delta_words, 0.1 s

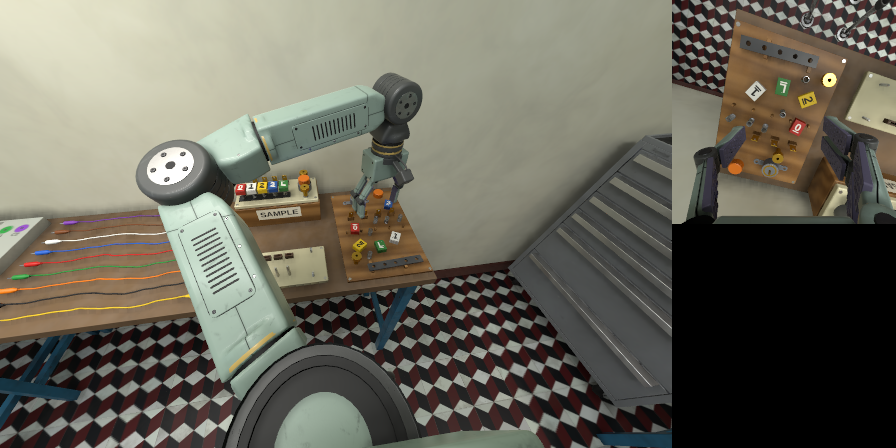R 104 384 430, 0 100 0, -91 0 -42, 93. Base. Head -7 47. Camera 516, 0 73 68, 100 0 0

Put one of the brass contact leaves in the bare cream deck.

R left 18 away 22 ccw 23 close 35 B500500500 E500499
